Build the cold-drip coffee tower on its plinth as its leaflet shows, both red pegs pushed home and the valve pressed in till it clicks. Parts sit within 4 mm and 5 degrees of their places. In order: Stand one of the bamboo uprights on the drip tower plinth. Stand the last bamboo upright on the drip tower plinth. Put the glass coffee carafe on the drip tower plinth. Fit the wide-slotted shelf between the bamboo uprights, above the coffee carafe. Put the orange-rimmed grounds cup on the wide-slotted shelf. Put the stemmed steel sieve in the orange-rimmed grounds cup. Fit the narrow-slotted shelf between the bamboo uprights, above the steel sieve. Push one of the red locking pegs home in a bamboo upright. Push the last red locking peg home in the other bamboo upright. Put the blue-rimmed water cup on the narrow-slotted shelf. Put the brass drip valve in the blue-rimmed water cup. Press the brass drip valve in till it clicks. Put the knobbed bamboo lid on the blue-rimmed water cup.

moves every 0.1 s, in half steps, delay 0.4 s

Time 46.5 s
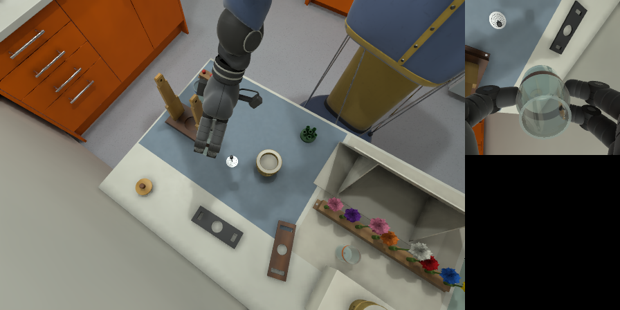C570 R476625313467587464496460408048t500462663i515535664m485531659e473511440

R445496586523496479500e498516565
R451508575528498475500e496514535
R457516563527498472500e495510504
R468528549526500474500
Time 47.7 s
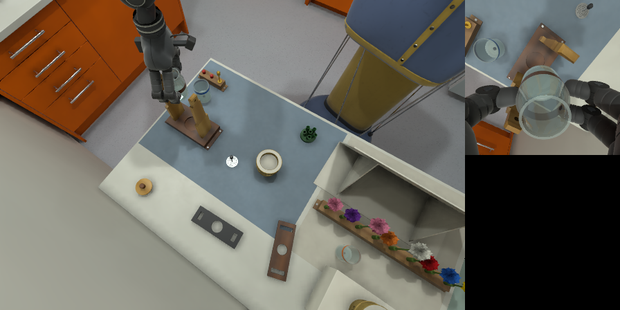C570 R453631351499600494496494400048t500462663i515535664m485531659e470517461

R499514502
R495532504497498501500i500492497m500492497e492520507
R497554505e488530505
R501568503e484540496
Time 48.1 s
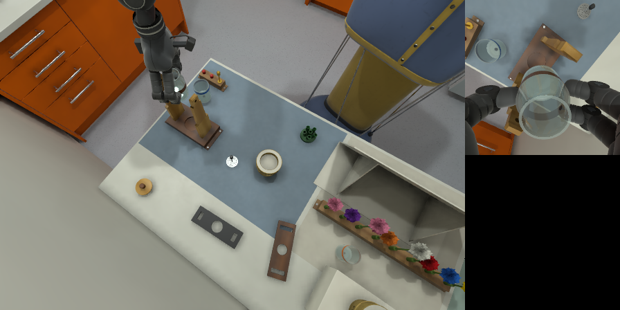C570 R453631351499600494495494400048t500462663i515535664m485531659e470517461

R502582501e481548489
R501588498e480548486
R502590501e481550485
R503588499
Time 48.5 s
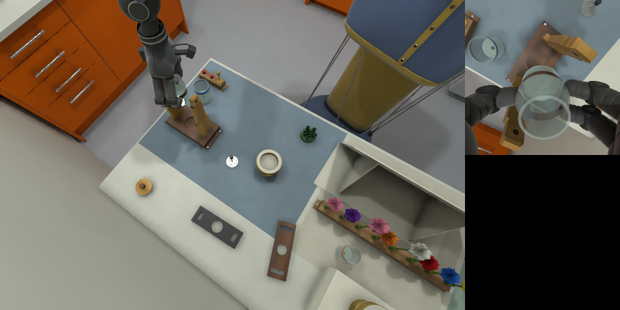C570 R452642352499600493496493400048t500462663i515534663m485531658e468522460

R503586499e477576496
R503580499e478580499
R502566501e485558498
R503542499e491532495
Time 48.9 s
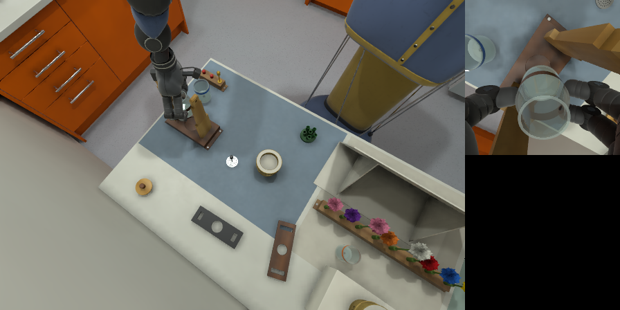C570 R452662352499600493496493400048t500462663i515534663m485531658e464532457

R504518500e496516500
hold
hold
R502496501
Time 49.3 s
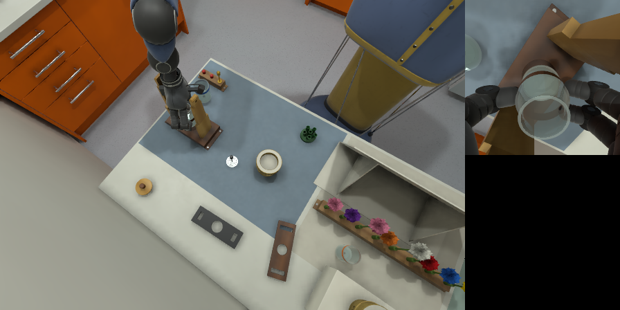C570 R452676352499600493496493400048t500462663i515534663m485531658e461543456

hold
hold
R505498498503500499500
R506502497505500498500
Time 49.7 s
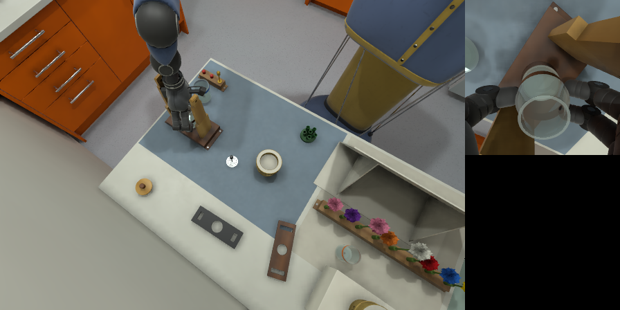C570 R452677352499600493496493400048t500462663i515534663m485531658e461544456

R506510497507500499500
R504516500e494526485
R503516502m500492496e493536501
R502512501e494532503
Re495522504
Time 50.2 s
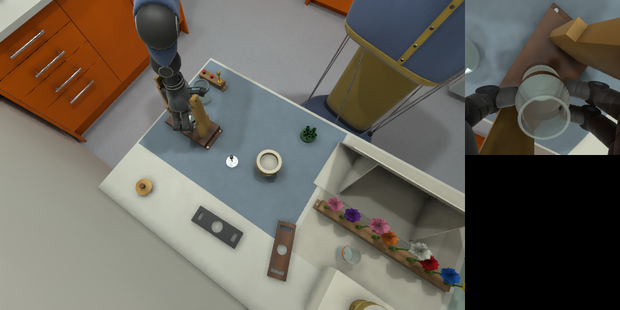C570 R452678352500600495496495400048t500462663i515534663m485531658e461544452

R503498499
hold
hold
Rt500505499i500496499m500496499
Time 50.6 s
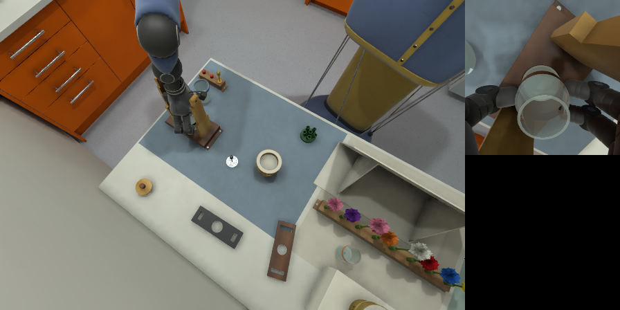C570 R453682352500600496496496400048t500462663i515534663m485531658e460549453

Rt500500501i500499500m500499500
Rt500498502i500501502m500501500
Rt500497504i500502505m500503502
Rt500495507i500504507m500504505
Rt500492510i500508513m500511516
Rt500495508i500504507m500507513
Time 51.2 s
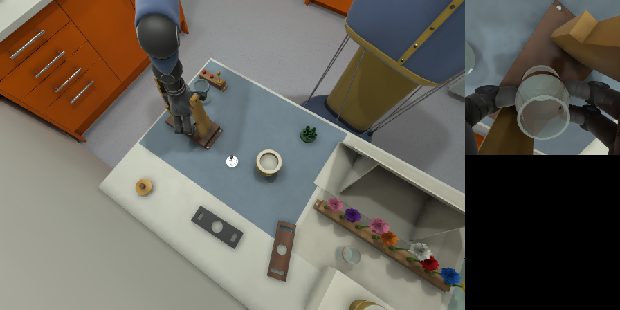C570 R453682352500600497496497400050t500461664i515535663m485531658e460549453

Rt500497505i500504505
Rt500501501i500502501m500503505
Rt500500499m500504503
Rt500502498i500501500
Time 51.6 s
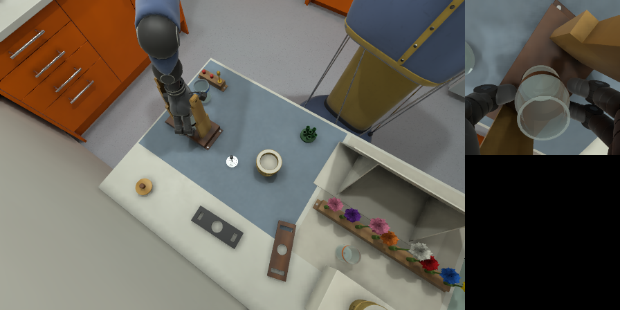C570 R453682352500600497496497400067t500453674i515543675m485541671e460549453

hold
Rt500501500
hold
hold
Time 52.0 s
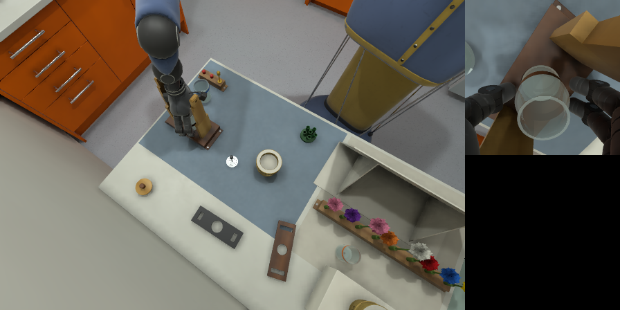C570 R453682352500600496496496400069t500453675i515545676m485545676e460549453

hold
R504482500
R504464500
R504442500
R504424500e508464511
R504406500e510456510
R503392499e513450510
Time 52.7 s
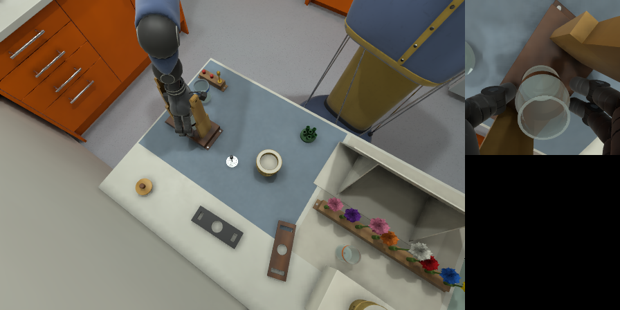C570 R453680352500600496496496400068t500454675i515545676m485545676e460548454

R503390499e515448511
R504388500
R505388498
R505390498e518448505
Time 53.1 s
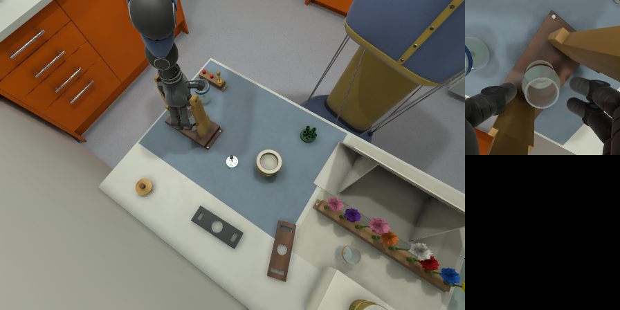C570 R453663352499600496496496400068t500454675i515545676m485545676e462539457

R510400494495494504500t500503500i500497500m500497500e525434512
R516410488490488510500t500501499i500500499m500499500e527436522
R529430473484482516500t500504500i500497500m500496500e518462529
R540448458480480519500t500508499i500494499m500493499e509486525
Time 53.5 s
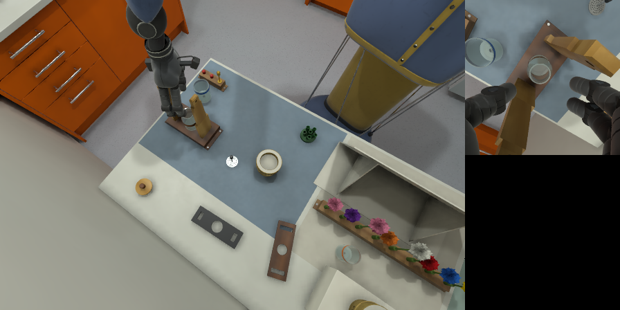C570 R453641351499600496496496400068t500454675i515545676m485545676e466528460

R550466443478476519500t500511498i500491499m500491498e501502514
R558474434478476522500e495512502
R565480426479476525500i500496499m500497499e494510483
R570484420482474524500t500490499i500507499m500508499e496500466
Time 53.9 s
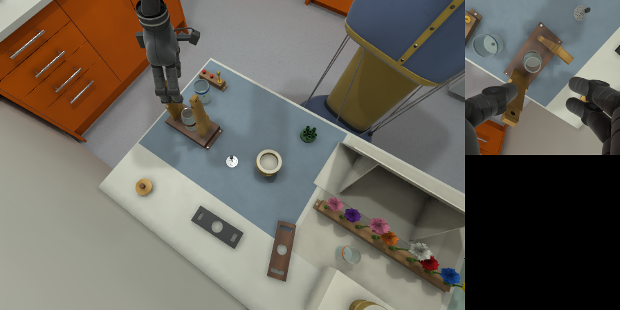C570 R457624347492599486507487401064t500457674i515543675m485543676e471518465

R575488416485474523500t500489500e499494449
R577492412485476522500e502490435
R576498410490476522500m500503500e506488421
R573502410494476519500e510488409
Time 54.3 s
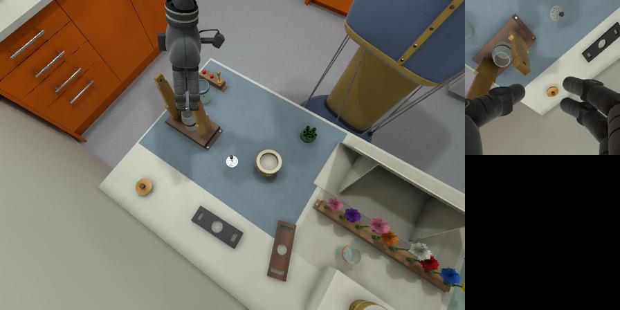C570 R468619332479593470527476407047t500466672i515535674m485535674e470517460

R575506411497476517500i500501500e514490402
R575506411501476514500e519488396
R573510410505478512500e526490388
R573514410508478511500e530494386
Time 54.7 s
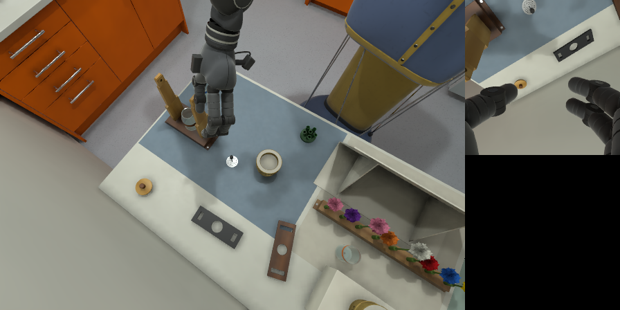C570 R482618313471587459547475415065t500456672i515543674m485543673e472513442

R573520410511476509500e535500384
R571522411515476506500e540504385
R570528413517478503500e543510387
R569534415521478500500e546516386
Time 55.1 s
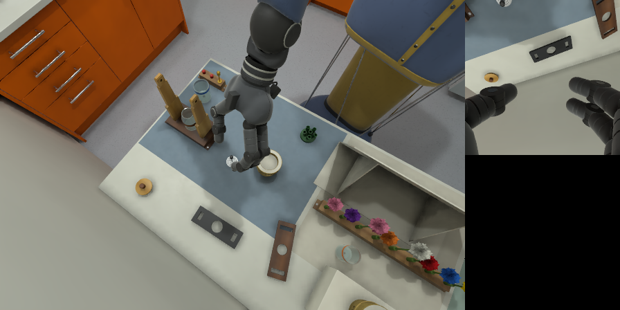C570 R497620294470585456562483424066t500455672i515543674m485544674e478509418

R566542415523476497500e549526385
R563546416524476495500e550534386
R560558421525476493500e553542390
R557566427525478491500
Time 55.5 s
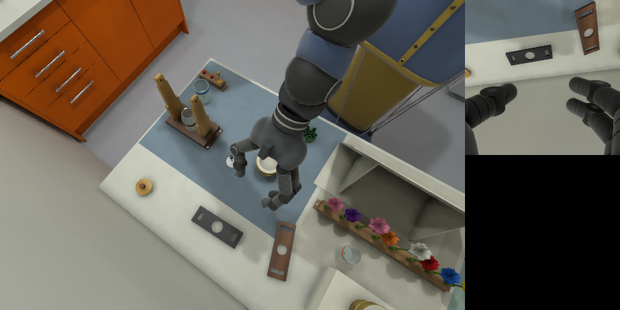C570 R511626275474589462575494434066t500455672i515543674m485544674e488510393

R551578434525478491500
R544584442524480490500
R535596453522480489500e550574411
R528600463520484488500e546578423
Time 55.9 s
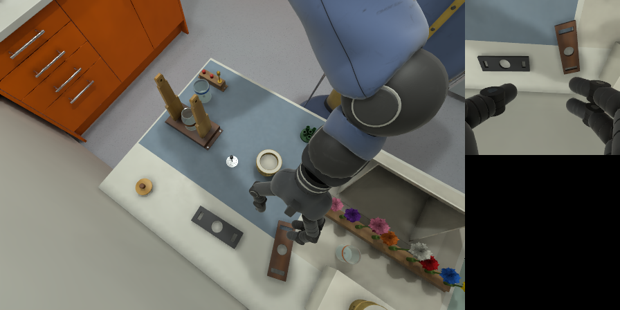C570 R523638258484596476585501447066t500455672i515543674m485544674e499517369

R519598474515486490500e536578436
R512590484511490492500
R507568492506492497500
R504546497504496497500
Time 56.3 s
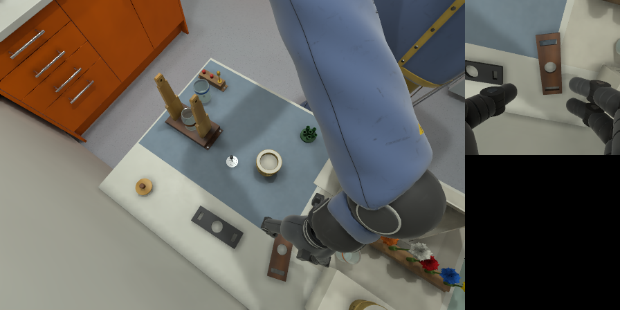C570 R531657247494599492592502461066t500455672i515543674m485544674e510532350

R502520501
R502506501500500500500
hold
hold
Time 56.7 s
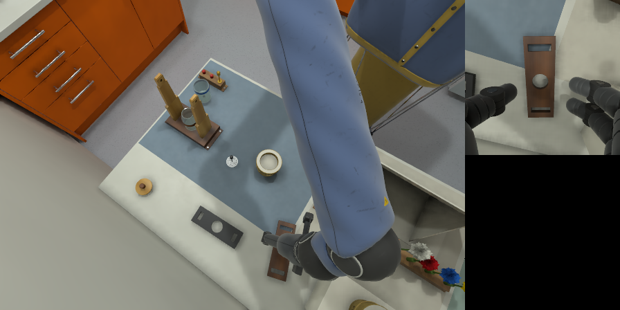C570 R534675244500600500595500468066t500455672i515543674m485544674e514543342

hold
hold
hold
R501498503
